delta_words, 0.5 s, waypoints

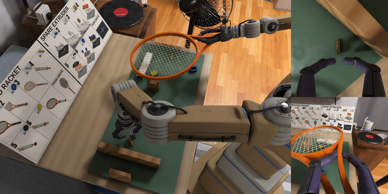R 273 812 935, -93 35 15, 16 0 99, 5, tips 0 -10 145, 0 12 146. L -70 947 472, 0 100 0, -92 0 -39, 18, tips 0 18 130, 0 -17 130. Base. Camera 975, 0 82 58, 100 0 0

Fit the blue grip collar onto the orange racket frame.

R up 1 tipaway 0 close 5t500527483i500460472 L right 6 down 23 near 12 cw 1 close 1t500500500i500500500 B500500500
